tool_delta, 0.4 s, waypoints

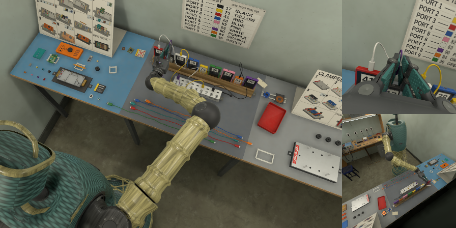R -8 1246 907, 36 0 93, 93 0 -36, 8. Base. Camera 2242, 0 93 38, 100 0 0

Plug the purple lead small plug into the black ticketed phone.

R496501500500500500497 B500500500
